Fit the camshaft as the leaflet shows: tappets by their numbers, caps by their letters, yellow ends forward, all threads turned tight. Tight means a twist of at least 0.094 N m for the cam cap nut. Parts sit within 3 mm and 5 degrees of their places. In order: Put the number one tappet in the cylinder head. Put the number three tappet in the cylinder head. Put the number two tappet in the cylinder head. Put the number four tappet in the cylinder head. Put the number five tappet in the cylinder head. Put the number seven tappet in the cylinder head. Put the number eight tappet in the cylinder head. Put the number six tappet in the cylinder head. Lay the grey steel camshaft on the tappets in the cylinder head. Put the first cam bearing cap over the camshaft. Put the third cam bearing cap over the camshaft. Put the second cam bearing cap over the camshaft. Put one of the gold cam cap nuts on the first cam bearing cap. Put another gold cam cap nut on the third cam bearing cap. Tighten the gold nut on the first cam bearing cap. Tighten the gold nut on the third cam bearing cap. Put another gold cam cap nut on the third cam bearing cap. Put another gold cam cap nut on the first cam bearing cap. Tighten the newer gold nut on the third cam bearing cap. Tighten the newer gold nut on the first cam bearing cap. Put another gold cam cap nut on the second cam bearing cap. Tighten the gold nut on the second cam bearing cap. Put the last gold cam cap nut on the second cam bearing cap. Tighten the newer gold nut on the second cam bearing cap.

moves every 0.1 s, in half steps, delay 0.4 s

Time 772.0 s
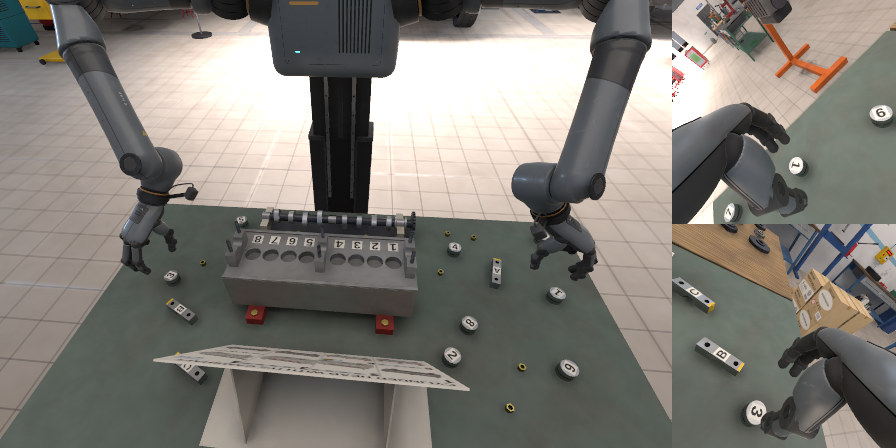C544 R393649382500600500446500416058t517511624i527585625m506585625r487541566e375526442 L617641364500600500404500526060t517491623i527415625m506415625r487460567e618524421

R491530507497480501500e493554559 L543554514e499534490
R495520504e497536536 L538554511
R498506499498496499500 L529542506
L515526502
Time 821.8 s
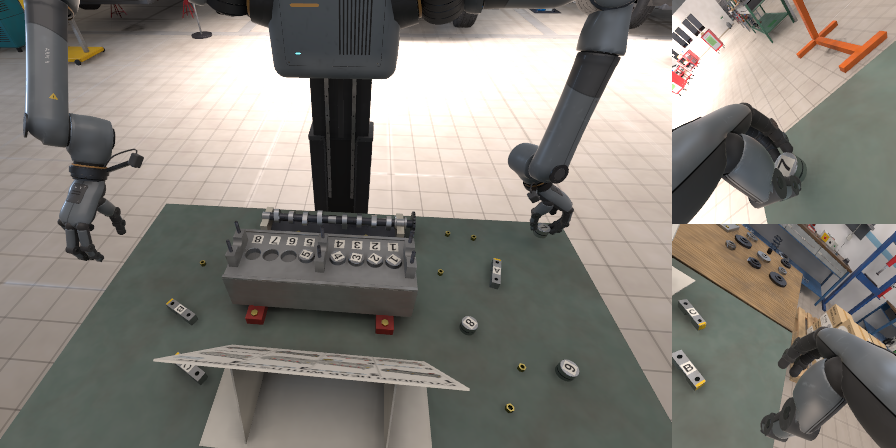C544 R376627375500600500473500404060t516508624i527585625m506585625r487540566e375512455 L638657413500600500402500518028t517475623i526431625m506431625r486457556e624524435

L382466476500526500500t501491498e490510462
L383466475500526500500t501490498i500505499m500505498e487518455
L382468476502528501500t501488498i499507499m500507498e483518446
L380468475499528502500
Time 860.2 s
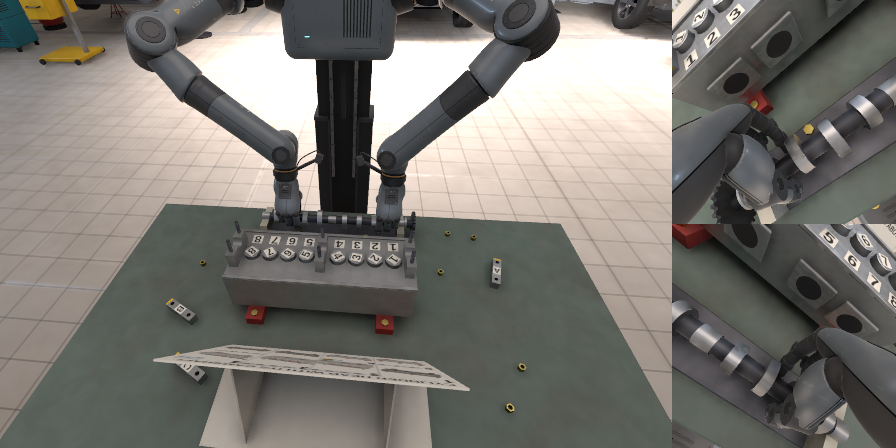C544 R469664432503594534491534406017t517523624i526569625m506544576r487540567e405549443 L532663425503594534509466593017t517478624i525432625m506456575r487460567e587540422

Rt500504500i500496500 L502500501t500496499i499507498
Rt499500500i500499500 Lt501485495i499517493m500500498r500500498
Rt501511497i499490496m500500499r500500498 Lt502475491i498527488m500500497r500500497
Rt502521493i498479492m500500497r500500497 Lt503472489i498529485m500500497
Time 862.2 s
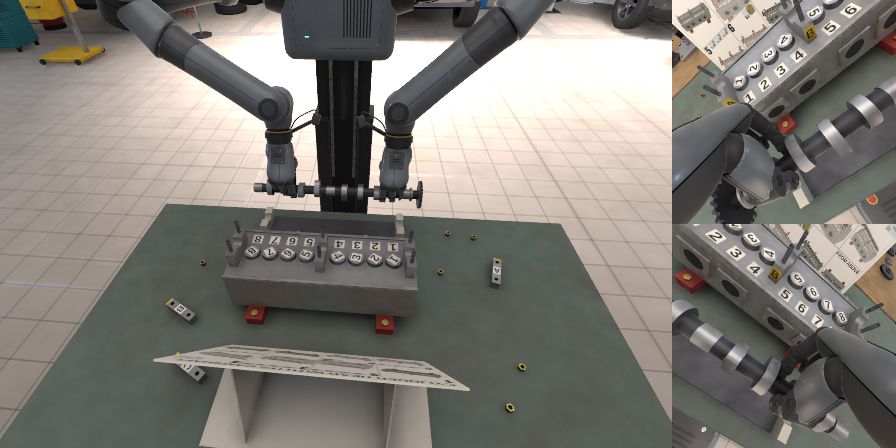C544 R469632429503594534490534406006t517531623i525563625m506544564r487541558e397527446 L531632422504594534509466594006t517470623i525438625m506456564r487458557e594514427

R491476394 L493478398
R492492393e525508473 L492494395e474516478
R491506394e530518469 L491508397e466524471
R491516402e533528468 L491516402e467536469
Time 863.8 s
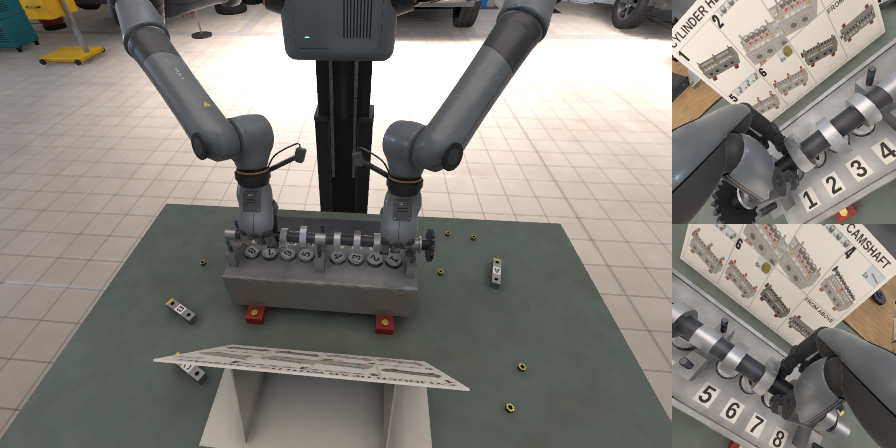C544 R464627378503594535491535407006t516531623i525563625m506545564r487542557e407529437 L527627372504594535508465593007t517470623i525438625m506455563r486458556e584519421

R500510504 L501510505
R501508503 L501508503
R499506502 L501506503
R501506503 L501504503
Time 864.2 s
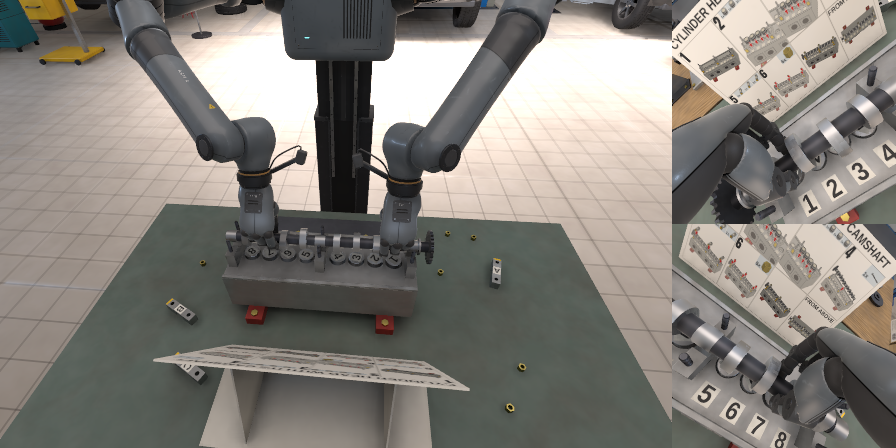C544 R464630379503595532491532406006t517531623i525563625m506545564r487542557e407529437 L527629371503595532509468594007t517470623i525438625m506455563r486458556e584519420

R500504504 L501502503
R500500504 L500500504
hold
R499498502
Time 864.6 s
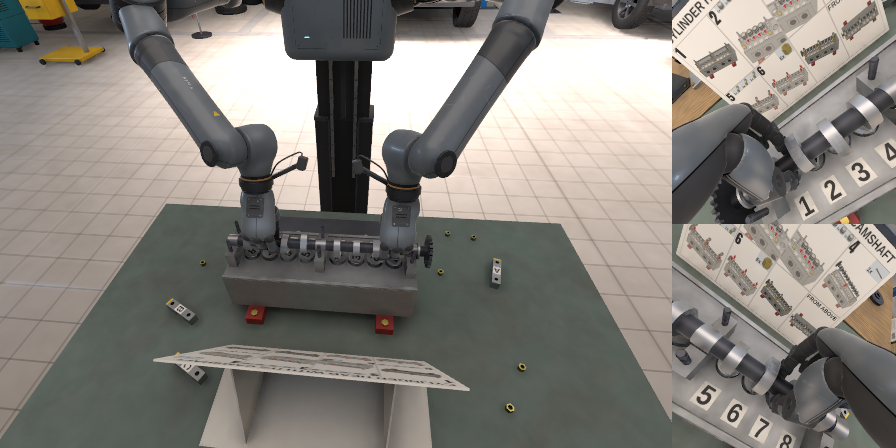C544 R464633379503595531490531405006t517531623i525563625m506545564r487542557e408531437 L527632372503595531508469595007t517470623i525438625m506455563r486458556e583521420

hold
hold
L501502503t502480494i498524490
R500496500 Lt501493498i499508497
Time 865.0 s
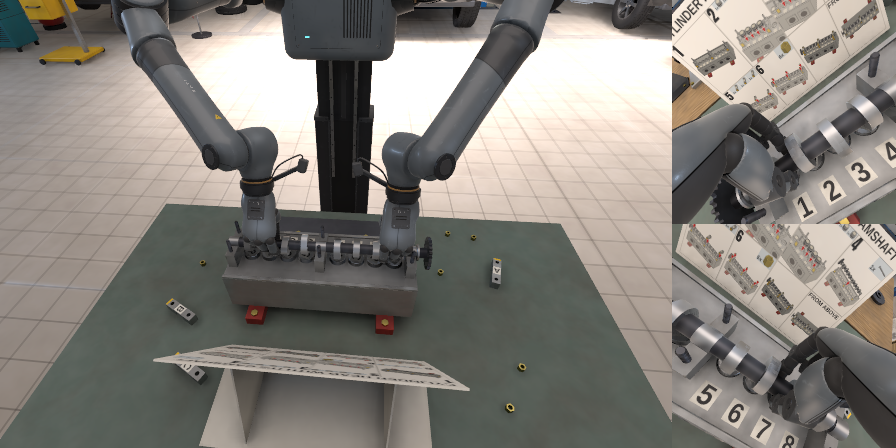C544 R464634379503595530490531405006t517531623i525563625m506545564r487542557e408532437 L527634372503595531508469595007t517470623i525438625m506455563r486458556e583522420

Lt500501500i500499500
L502502501500502500500i500498500
L502502501t500501500i500498500
Lt500502500i500498500
Lt500505500i500494500m500500502r500501502
Lt500508500i501493500m500501505r500501505
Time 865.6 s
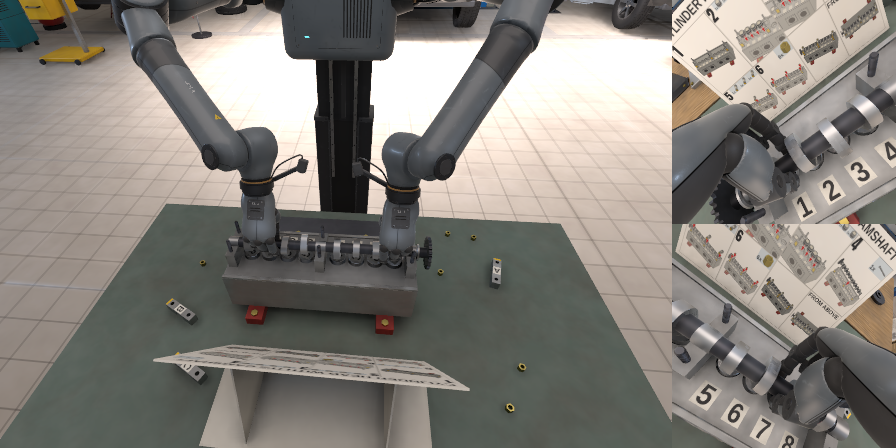C544 R464634379503595530490531405006t516531623i525563625m506545564r487542557e409532437 L527634372503595530509469595009t517472623i525437625m506455563r486458556e583522420

Lt500505501m500502507r500501505
Lm500501507r500501506
Rt505526490i498471486r500501500 Lm500500506r500501505
Lr500501504
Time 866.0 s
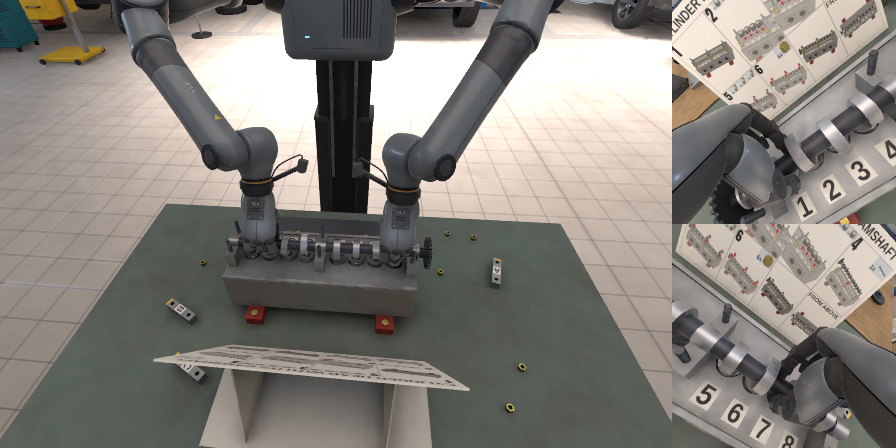C544 R464634379503595531490531405006t516531623i525563625m506545564r487542557e408532437 L527634372503595530509469595017t517477623i526431625m506455566r487458559e583522420

R502502501t503520493i498478490 Lm500500502
R500500500t501507498i500492497 Lm500500501r500500501
R499496502t499500500i500501500r500499500 Lr500500501
Rt500499500i500501500
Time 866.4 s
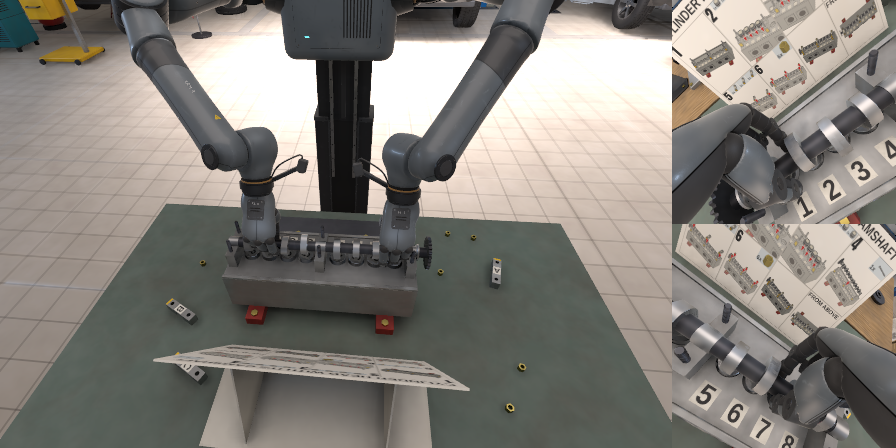C544 R464634379503595531490531405006t517531623i525563625m506545564r486542557e408532437 L527634372503595530509469595020t517479624i526428625m506456573r487460565e583522420

Rt500498500i500501500
R500496500t500498500i500502500
Rt500494500i501505500m500500502r500500501
Rt500493500i501507500m500499505r500499505
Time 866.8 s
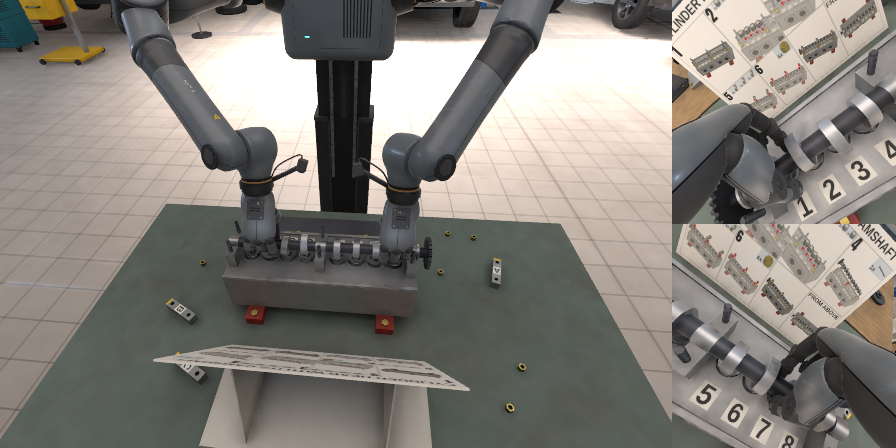C544 R464634379503595530490531405009t517529623i525565625m506545564r486542557e408532437 L527634372503595530509469595020t517479624i526428625m506456574r487460566e583522420

Ri500504500m500498507r500498506
Rm500499507r500498506
Rm500500506r500500505
hold
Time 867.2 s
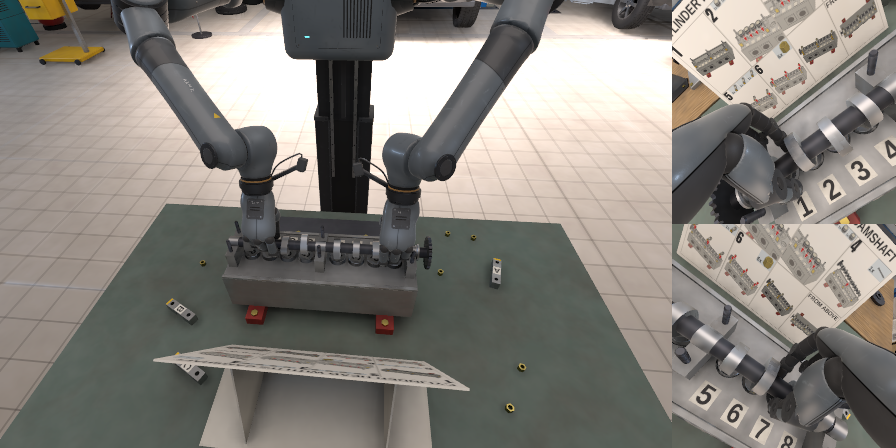C544 R464634379503595530491530405015t517525623i525569625m506545565r487542557e408532437 L527634372503595530509469595020t517479624i526428625m506456574r487460567e583522420

hold
R499472502497500501500t500497500i500503500r500500501 L500474500497500501500t500501500i500499500
R496444502493500500500t500491500i501509500 L503446502493500500500t500507500i500493500
R484424507477500503500t500486500i501514500 L519424504478500501500t500512500i501488500
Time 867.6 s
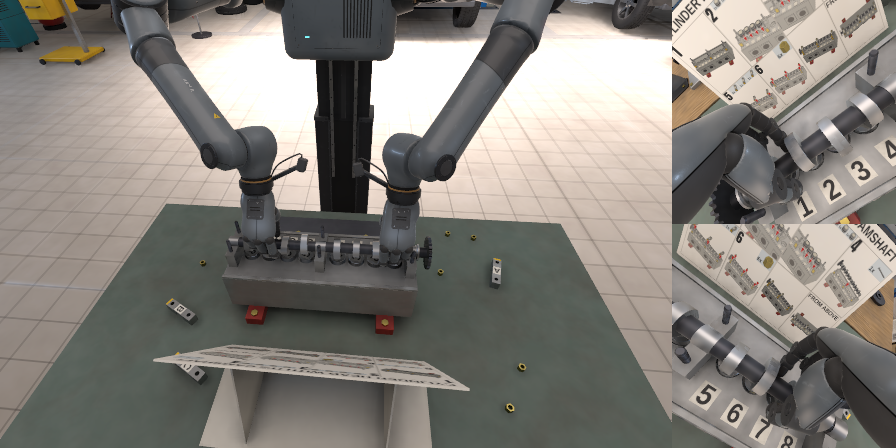C544 R464634379503595530491531405020t517521623i526572625m506543573r487540565e408532437 L527634372503595530509469595020t517479624i526428625m506456574r487460567e583522420

R471422513463500504500t500483500i501516500 L533420508464500502500t500516500i501484500
R467438513461500503500t500482500i501517500 L534438506461500503500t500518500i501483500
R471464510470500503500t500485500i501514500 L527464505470500503500t501518499i502483499
R485486502485500502500t501486499i501511500 L514486499483500501500t501517497i502485498
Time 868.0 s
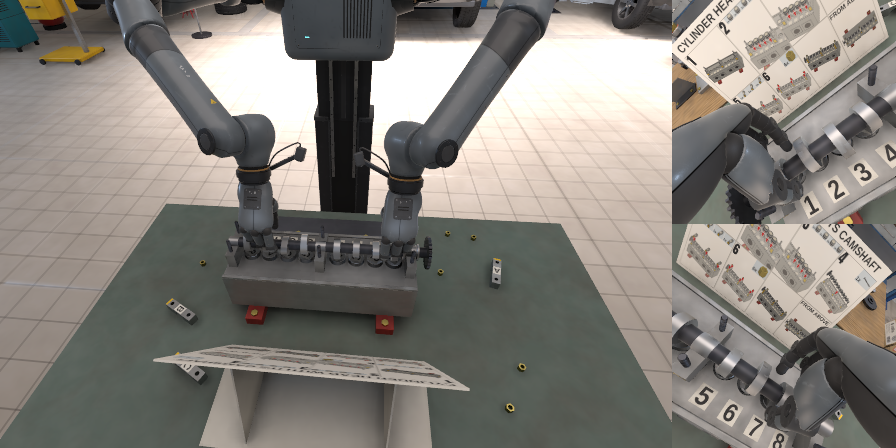C544 R463624379502597522490522403032t517513623i527580625m506544574r487540566e404525440 L529624372502597523509477597029t517485624i526422625m506456574r487460567e587514422

Rt501490498i501509498
Li501494499
hold
hold
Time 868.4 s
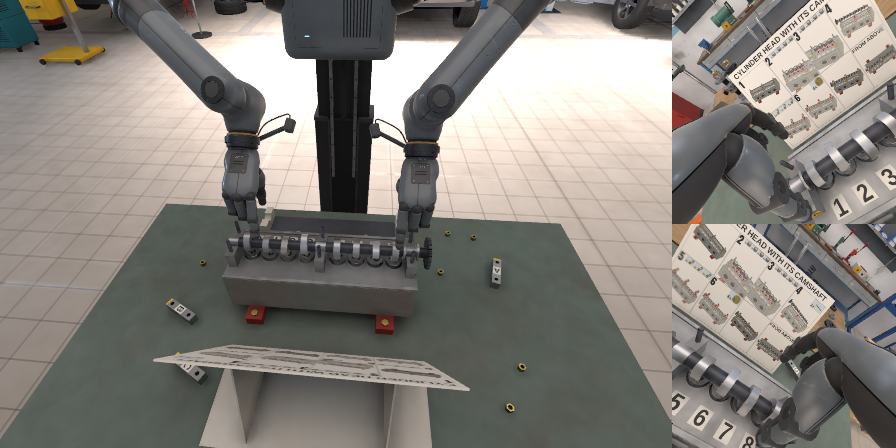C544 R457615381500600500490500400059t516495623i528598625m506544574r487540566e397518446 L534615372500600501510499600058t517504624i528403625m506456574r487460567e593507428

hold
R500498504 L501498503
L501498503
R500500500
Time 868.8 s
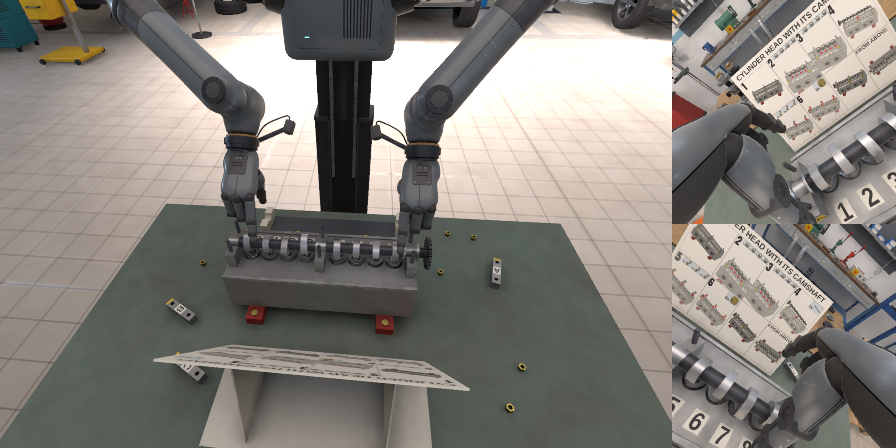C544 R457615380500600500490500400071t517487622i529605623m506544574r487540566e397518447 L534615371500600500510500600071t517512621i529394623m506456574r487460567e594507428

hold
L500500500
hold
B501500500
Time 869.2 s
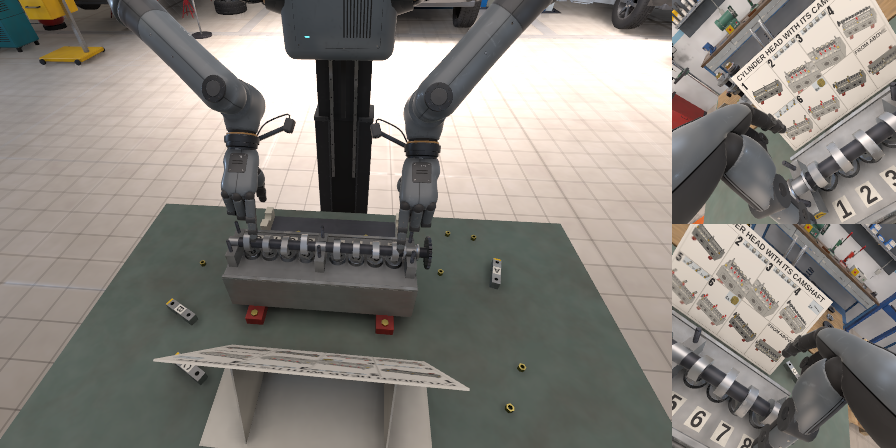C544 R457615380500600500490500400071t517487622i529605623m506544574r487540566e397518447 L534615372500600500510500600071t517512621i529394624m506456574r487460567e594507429

B508500500
B521500500
B535500500
B545500500
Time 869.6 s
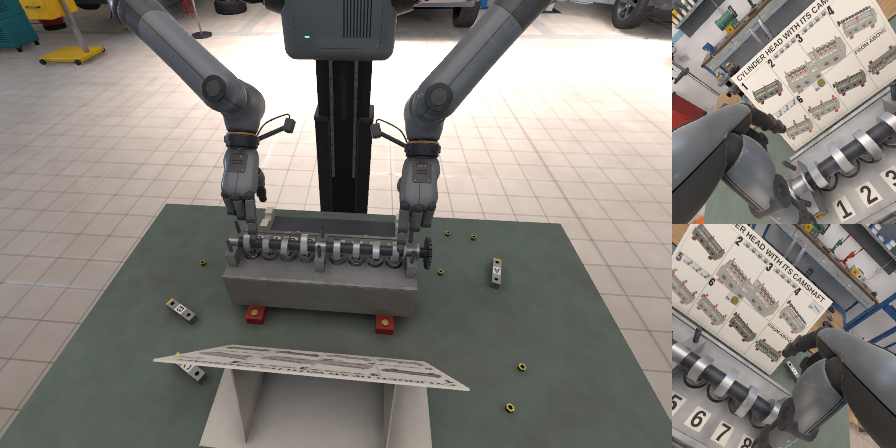C544 R457615380500600500490500400071t517487622i529605623m506544574r487540566e397518447 L534615372500600500510500600071t517512621i529394624m506456574r487460567e594507428

R498508487 B550500500
B550500500
B544500500
B533500500
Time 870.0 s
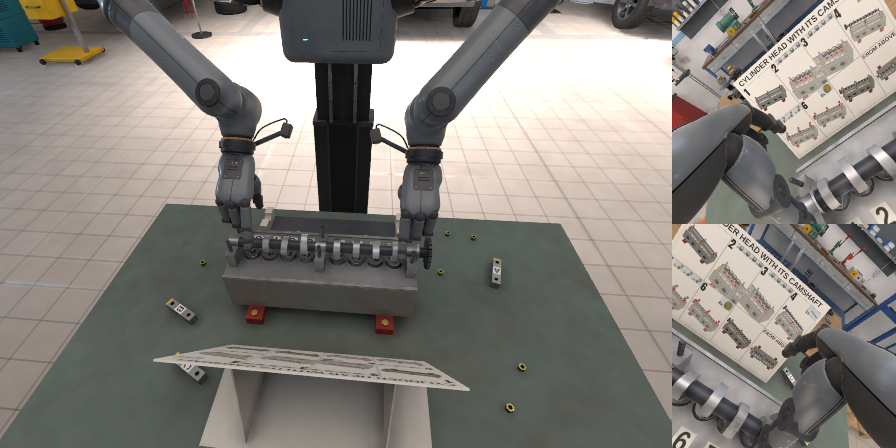C544 R456614371500600499490499400071t517487622i529605623m506544574r487540566e396518439 L533614362500600499510501600071t517512621i529394624m506456574r487460567e593507420

B520500500
hold
hold
hold
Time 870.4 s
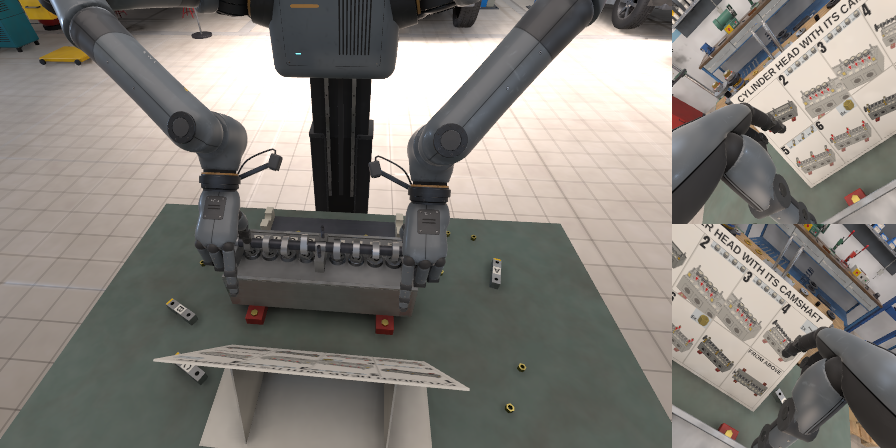C544 R454616348500600501490501400071t517487622i529605623m506544574r487540566e394518417 L531616339500600501510499600071t517512621i529394624m506456574r487460567e591507399

hold
hold
hold
hold
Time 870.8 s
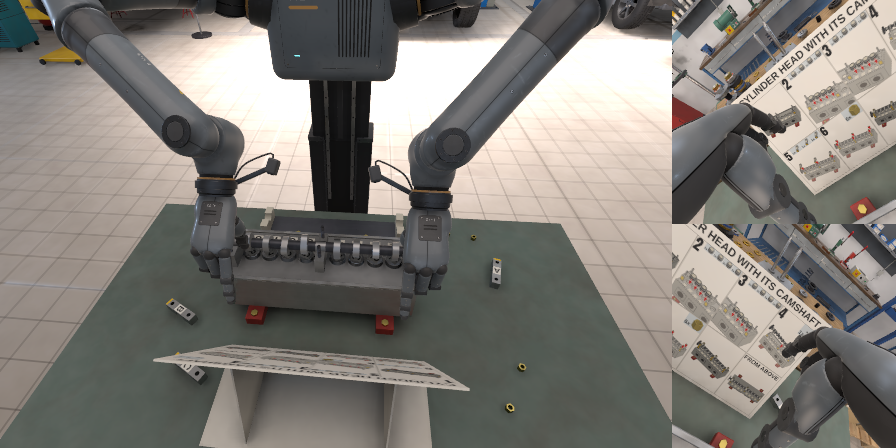C544 R454614346500600500490500400071t517487622i529605623m506544574r487540566e393518412 L531615338500600500510500600071t517512621i529394624m506456574r487460567e591507394

hold
hold
hold
hold
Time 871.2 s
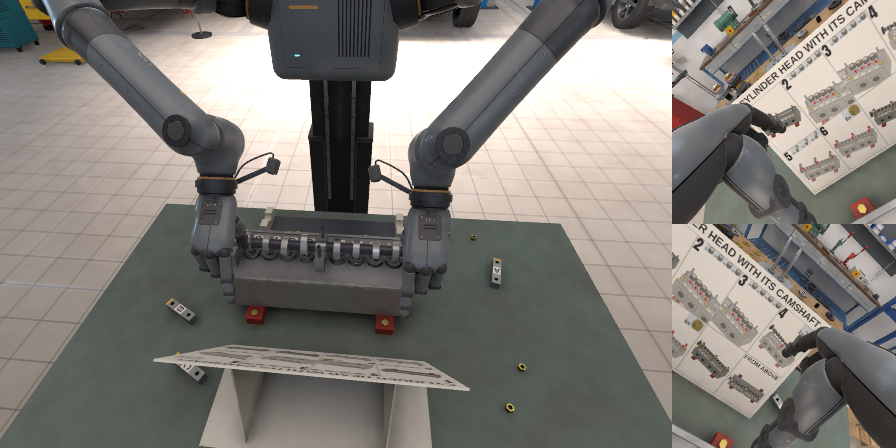C544 R453615345500600500490500400071t517487622i529605623m506544574r487540566e393518413 L531615337500600500510500600071t517512621i529394624m506456574r487460567e591507394

hold
hold
hold
hold
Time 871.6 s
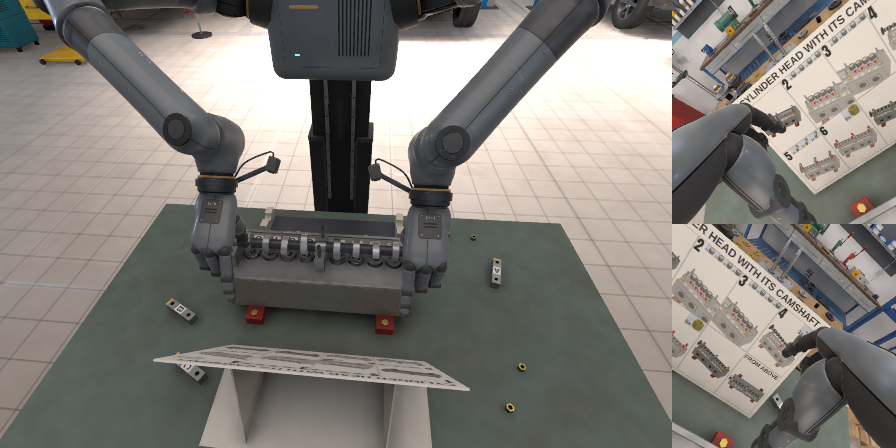C544 R453615346500600500490500400071t517487622i529605623m506544574r487540566e393518413 L531615338500600500510500600071t517512621i529394624m506456574r487460567e591507394

hold
hold
hold
hold
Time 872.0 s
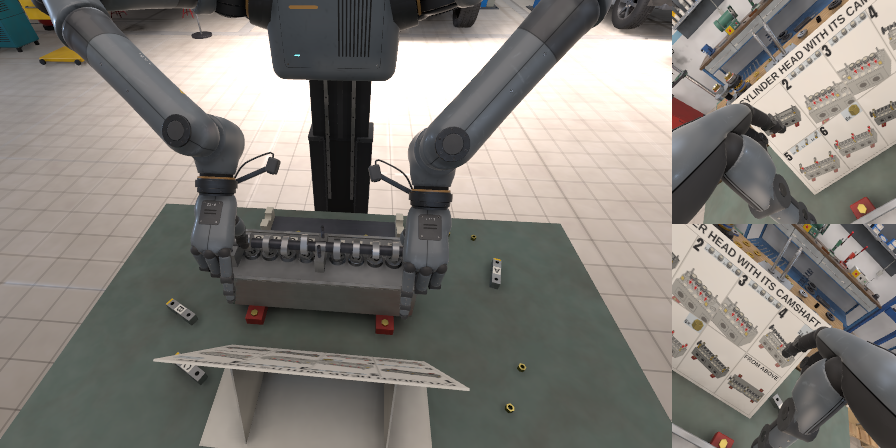C544 R453615346500600500490500400071t517487622i529605623m506544574r487540566e393518412 L531615337500600500510500600071t517512621i529394624m506456574r487460567e591507394

hold
hold
hold
hold
hold
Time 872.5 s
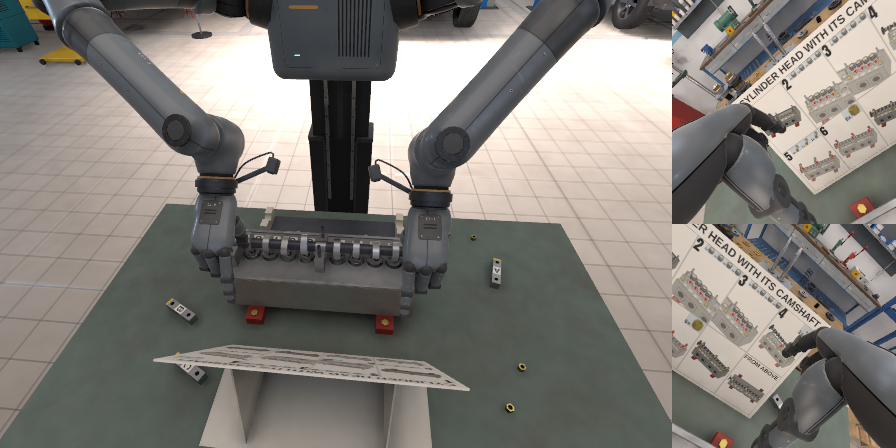C544 R453615346500600500490500400071t517487622i529605623m506544574r487540566e393518412 L531615337500600500510500600071t517512621i529394624m506456574r487460567e591507394

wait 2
R487494506500514500500 L522494511
R473488514500532500500 L547488523500502500500
R465490519501556503500 L575494535500504500500
R464496521502578504500 L595508544500506500500
R462502521502590504500 L602522551502506501500e577514578
R458504519502596504500 L602534556502506501500e574528583
R456506520503598502500 L598546558500506500500e561530581
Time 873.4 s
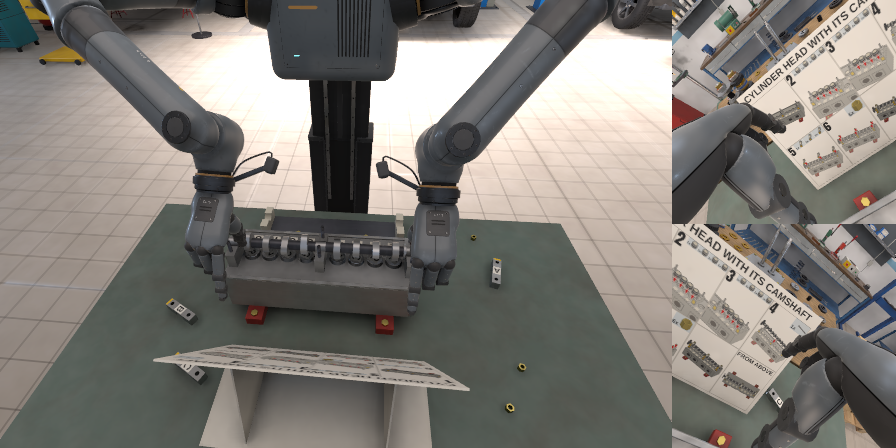C544 R450614347500600500479500402071t517487622i529605623m506544574r487540566e392518414 L536614339500600500510500599071t517512621i529394624m506456574r487460567e595505397

R454506522503596502500 L591554559500506500500e548530572
R453506521505596503500 L583562561500504500500e538530562
R453508521506596501500 L579566563500504500500e528528551
R452510518505596499500 L577570562500506500500e521528543
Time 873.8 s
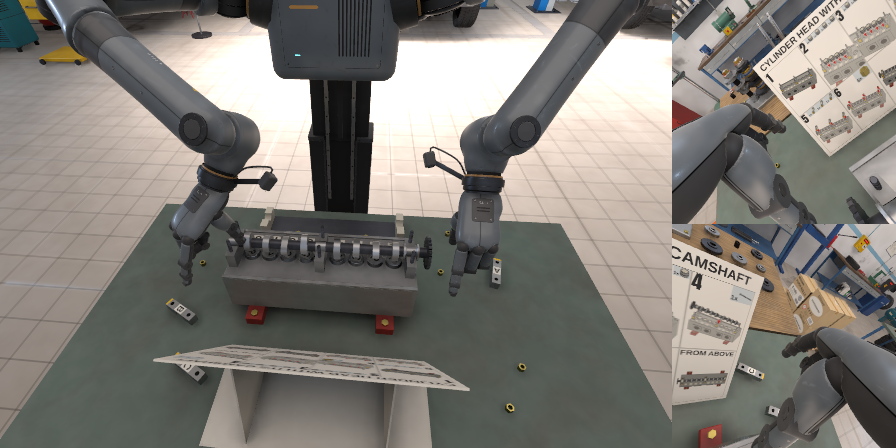C544 R442613352499600502424500435071t517487622i529605623m506544574r487540566e396521409 L558618350500600500515500599071t517512621i529394624m506456574r487460567e611508414

R455512513505592499500 L572570559500506500500e518532536
R465510507504570500500 L554556546e516532533
R476508502503548499500 L534540532500502500500e514532531
R480508502501538498500 L528532528e513528533
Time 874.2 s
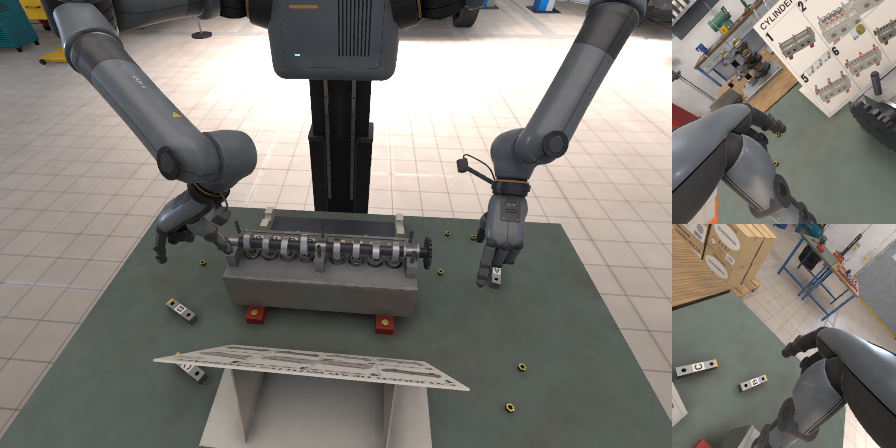C544 R432615357500600506400500503071t517487622i529605623m506544574r487540566e399527406 L577631363500600500519500598071t517512621i529394624m506456574r487460567e620514428

R481508500500536500500 L529530526500502500500e510528529
R481508500502536501500 L527530525e509530528
R478512494501550498500 L532538528500502500500e509534531
R473520486502568497500 L540548535500502500500e511540537
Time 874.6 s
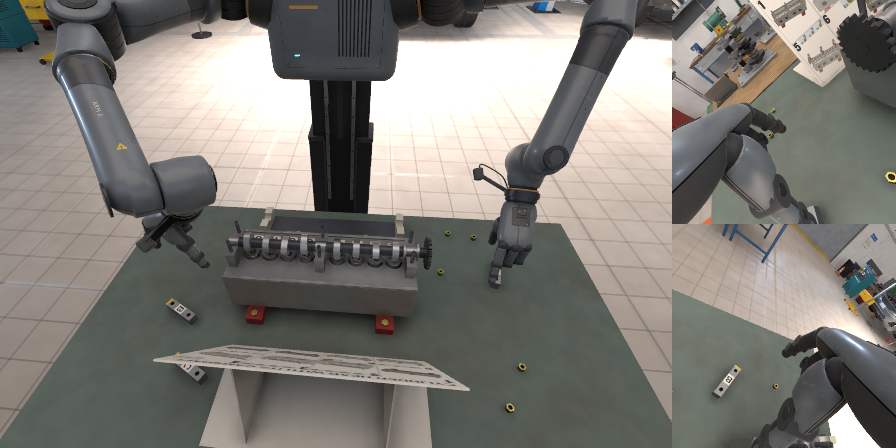C544 R424617359504600507417500555071t517487622i529605623m506544574r487540566e399533407 L589643373500600500522500597071t517512621i529394624m506456574r487460567e624521435

R472526481502580497500 L540550535500502500500
R476528474500588496500 L532544528500502500500
R483528466500594496500 L522532518500502500500
R486530464500594496500 L509516508
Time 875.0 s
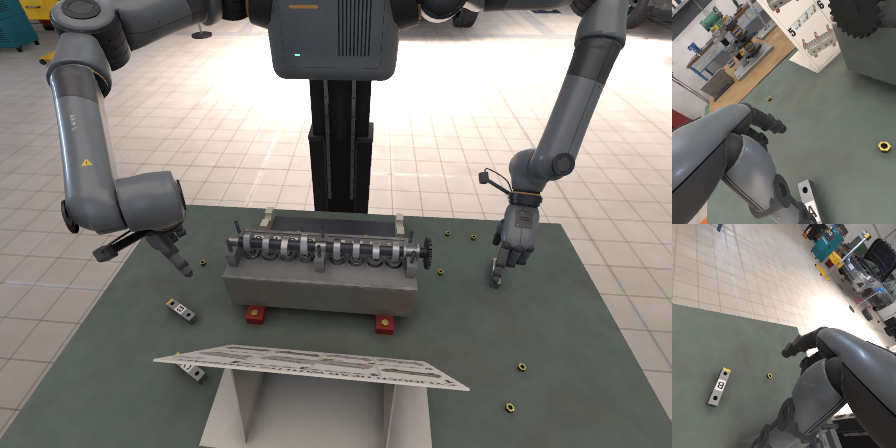C544 R420619359507600506438499579071t517487622i529605623m506544574r487540566e399537407 L596651379500600500524500597071t517512621i529394624m506456574r487460567e626528442

R492530463499594495500
R496528460498596496500
R497528461498596496500
R500528461496594495500
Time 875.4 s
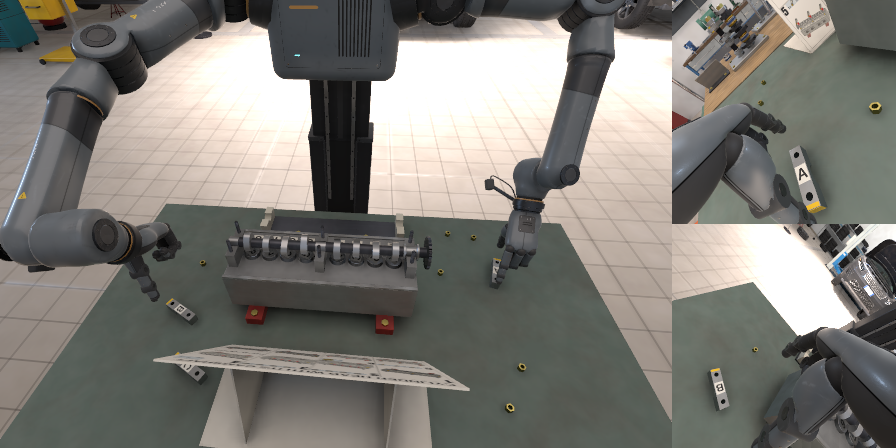C544 R415625353512599501500499600071t517487622i529605623m506544574r487540566e404547406 L603660385500600500526500597071t517512621i529394624m506456574r487460567e627535448

R503530460495594497500
R504530463494596499500
R504530463494596499500
R507532465494596499500
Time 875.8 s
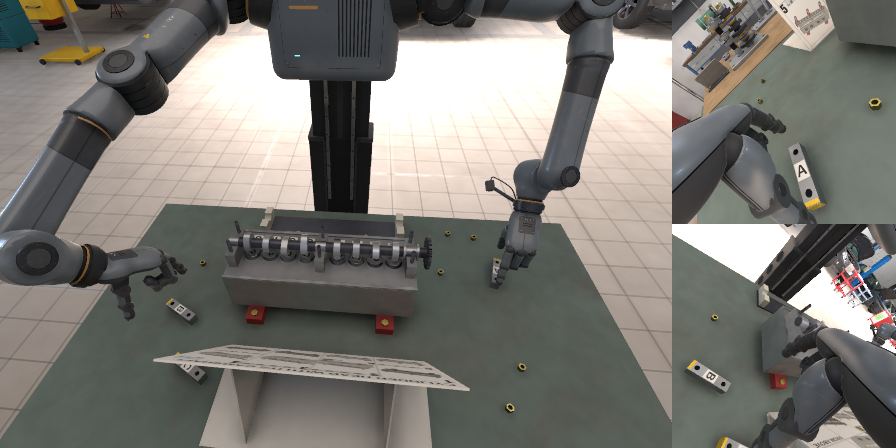C544 R414631344512599492567498574071t517487622i529605623m506544574r487540566e409555406 L603661385500600500526500597071t517512621i529394624m506456574r487460567e627536448

R509534468494596499500
R511536469493596500500
R516544470493580500500
R522562471493548500500
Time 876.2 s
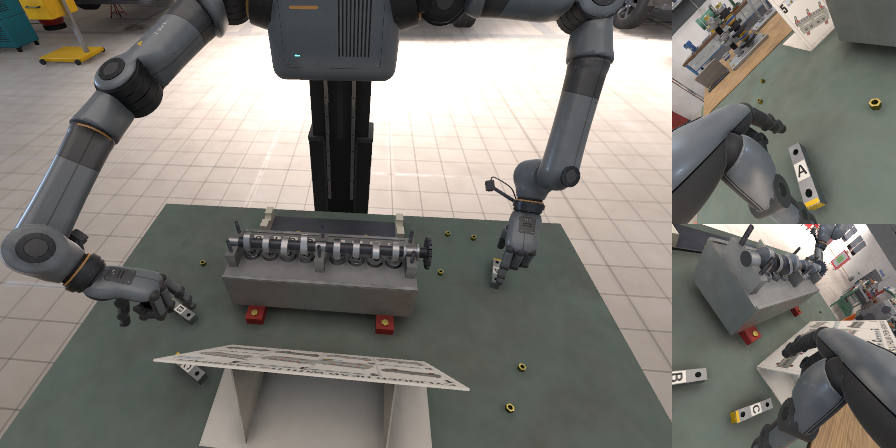C544 R415638336503599484599498511071t517487622i529605623m506544574r487540566e399561416 L603661385500600500526500597071t517512621i529394624m506456574r487460567e627536448

R524572475496520502500
R525562482
R518542490
R508518498
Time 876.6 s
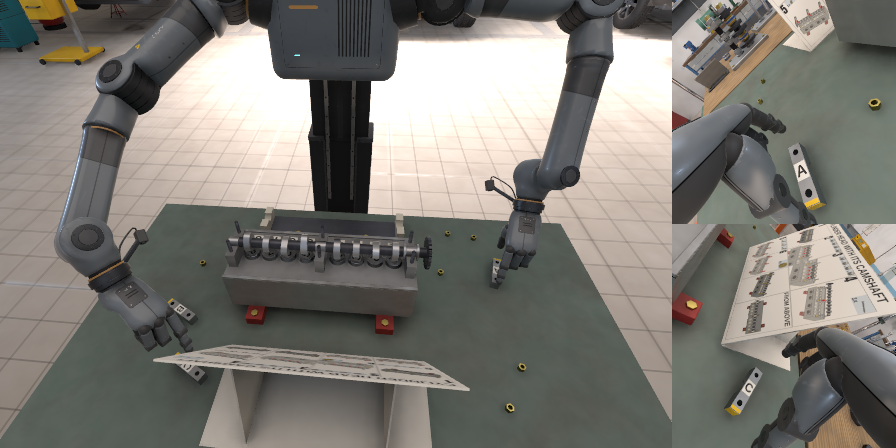C544 R417649328491598483581498441071t517487622i529605623m506544574r487540566e395568426 L603660385500600500526500597071t517512621i529394624m506456574r487460567e627536448

R502502501497500501500
hold
hold
hold
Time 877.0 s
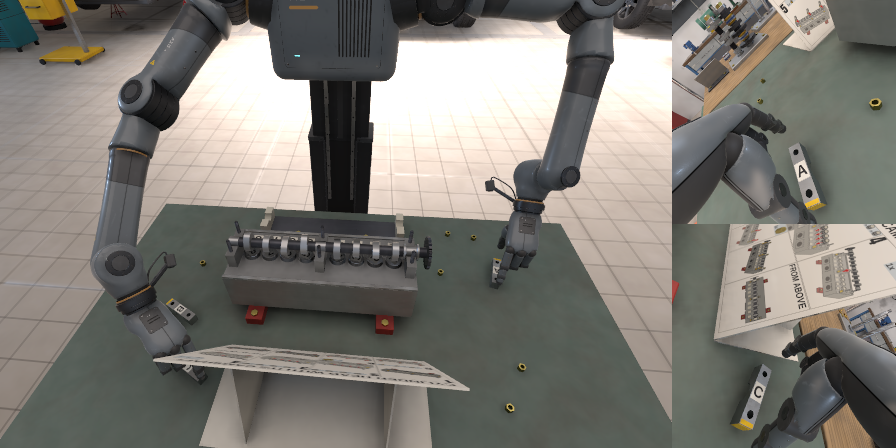C544 R420661325489598483578498437071t517487622i529605623m506544574r487540566e403573422 L604661385500600500526500597071t517512621i529394624m506456574r487460567e627536448

hold
R501500498 L499502497
R501502498 L499502497
hold
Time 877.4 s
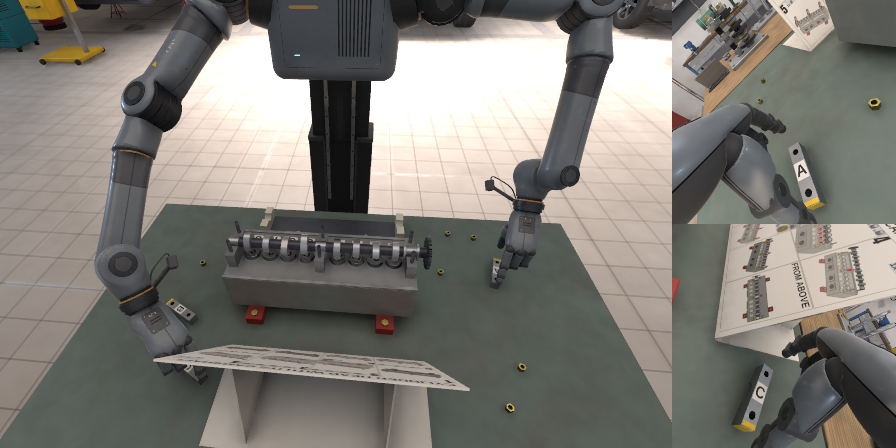C544 R420661325489598482578497437071t517487622i529605623m506544574r487540566e403573423 L603660385500600500526500597071t517512621i529394624m506456574r487460567e627536448

hold
hold
hold
hold
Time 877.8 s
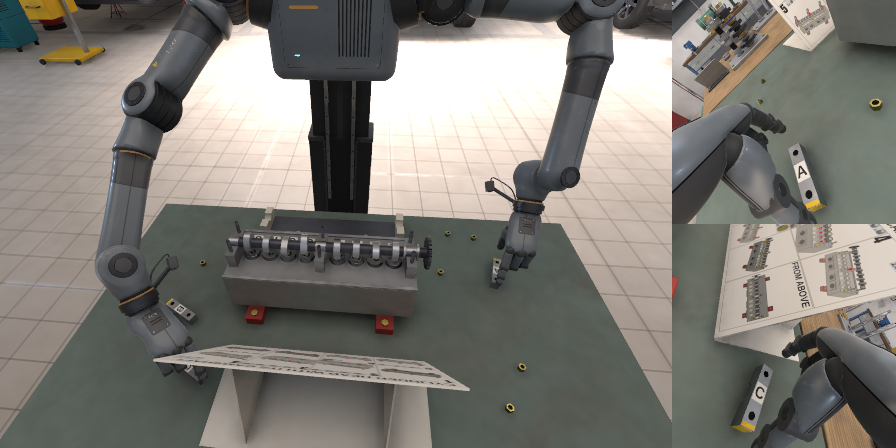C544 R421661325489598482578497437071t517487622i529605623m506544574r487540566e404574422 L603661385500600500526500597071t517512621i529394624m506456574r487460567e627536447

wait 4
R501518503 L500520500
R499538506500498500500 L502538501
R501544505 L501540498
R502534501 L501532498
R500520500 L500518500
hold
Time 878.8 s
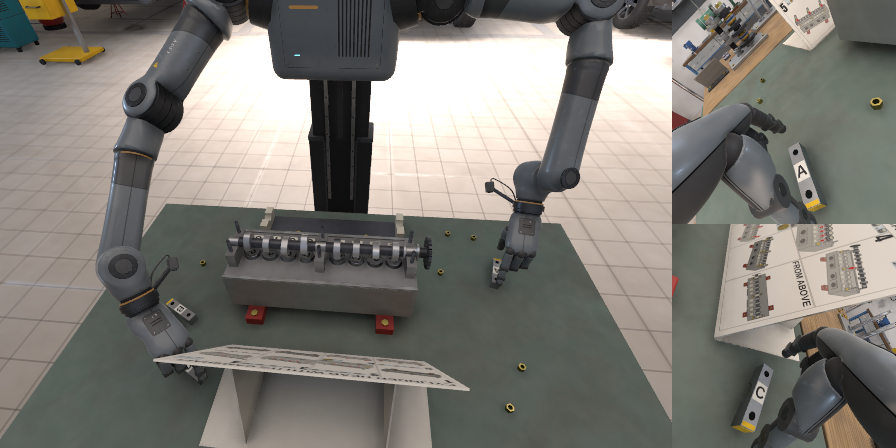C544 R421663325489598482578497438071t517487622i529605623m506544574r487540566e405574422 L603663385500600500526500597071t517512621i529394624m506456574r487460567e627538447

hold
hold
L500500500
hold
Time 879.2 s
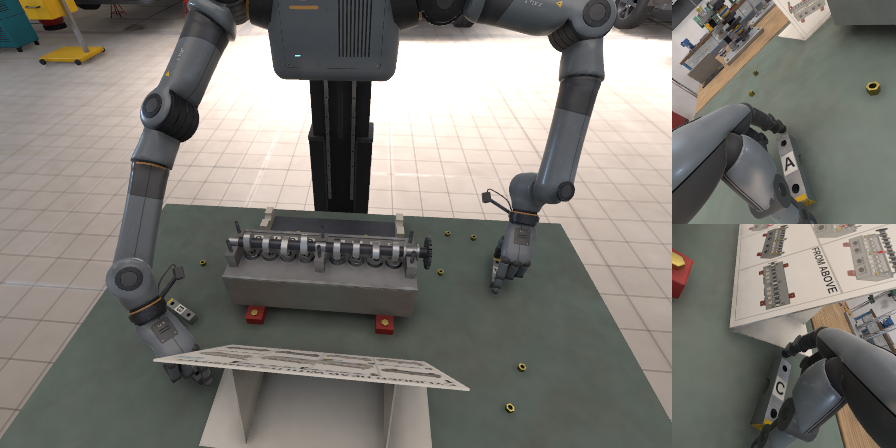C544 R421670325489598482579497438071t517487622i529605623m506544574r487540566e412578420 L604670384500600500526500597071t517512621i529394624m506456574r487460567e626544447

hold
hold
Rt500505501i500497501 Lt500496502i500501501
R502498501500502500500t500512502i499489502 Lt499487502i499507501
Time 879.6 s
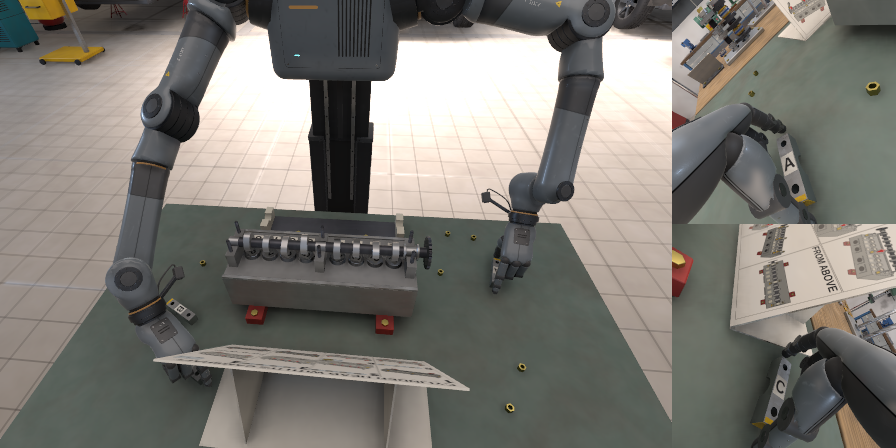C544 R421670326489598482579497438071t517487622i529605623m506544574r487540566e412578420 L604669384500600500526500597071t517512621i529394624m506456574r487460567e626544447

Lt500489502i499511501
R500502500t499508501 L502502501i499508501
Rt500505500i500495500 Lt500502500i499506500
Rt500511501i499490501m500500499r500500499 Lt500495501i500506501
Rt501521501i498479501m500500497r500500497 Lt500481501i499517501m500500498r500500498
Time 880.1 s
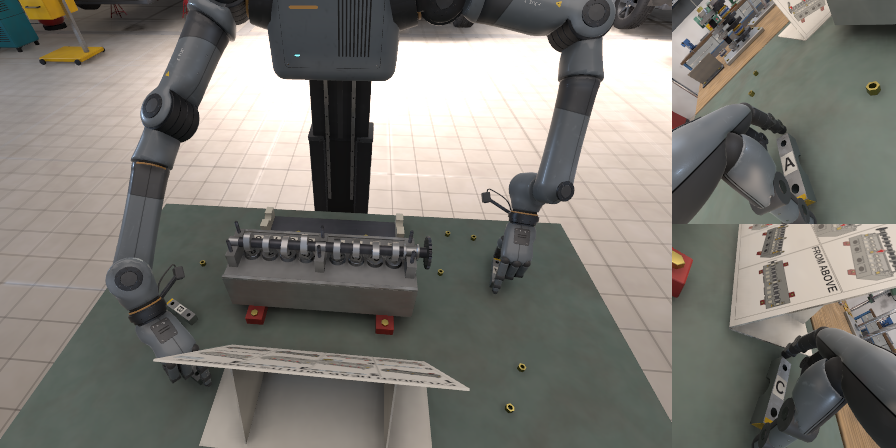C544 R421670326489598482578497438064t517492623i529601624m506544574r487540566e412578420 L604669384500600500526500597065t517508623i529397624m506456574r487460567e626544447

Rt501525501i498476501 Lt501468500i498526500m500500497r500500497
Rt502520501i499480501m500500497r500500497 Lt502469499i498528499m500500497
Rt503518501i499482501m500500497r500500497 Lt503471499i498528499m500500497r500500497
Rt503520501i498480501m500500497 Lt505474499i498527499m500500497r500500497
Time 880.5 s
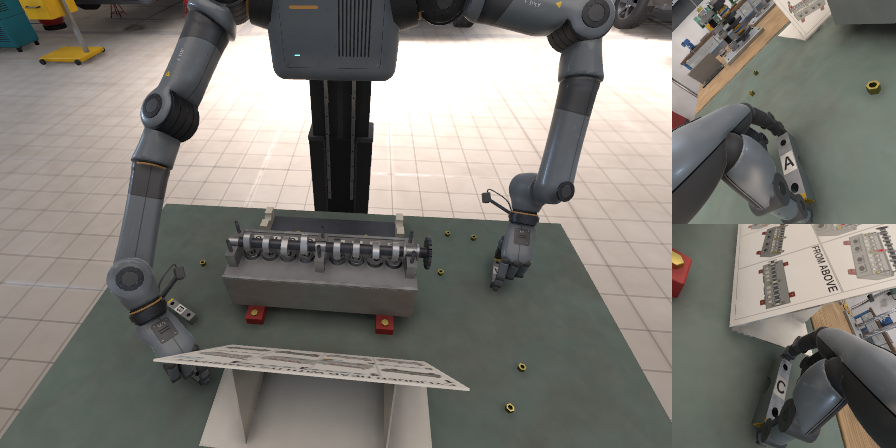C544 R421670326489598482578497438053t517499623i528594625m506544574r487540566e412578420 L604670384500600500526500597055t517503624i528406625m506456574r487460567e626545447

Rt503521501i498478500m500500497r500500497 Lt505475500i498525500m500500497r500500497
Rt503522501m500500497 Lt505476500i498524500m500500497r500500497
R500496500t503524500i498476500m500500497r500501497 L499496502t504478500i498523500m500500497r500500497
R495474501t504526500i498475500m500500497 L497472501500498500500t503479500i498521500m500500497
